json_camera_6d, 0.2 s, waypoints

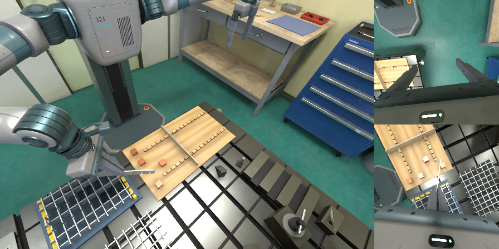R -219 149 536, 24 56 79, 14 79 -60, 3. L 248 -419 835, -8 63 77, 72 -50 48, 128. Base. Camera 662, 8 -63 -77
{"right": {"position": [-0.219, 0.149, 0.536], "rotation": [0.961, -0.253, -0.112, 0.136, 0.786, -0.603], "gripper": 0.003}, "left": {"position": [0.248, -0.419, 0.835], "rotation": [-0.688, -0.595, 0.415, 0.721, -0.499, 0.480], "gripper": 0.128}, "base": [0.000, 0.000, 0.000]}

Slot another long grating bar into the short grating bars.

{"right": {"position": [-0.251, 0.168, 0.518], "rotation": [0.906, -0.422, -0.009, 0.347, 0.757, -0.554], "gripper": 0.000}, "left": {"position": [0.248, -0.419, 0.836], "rotation": [-0.688, -0.595, 0.415, 0.721, -0.499, 0.480], "gripper": 0.128}, "base": [0.000, 0.000, 0.000]}
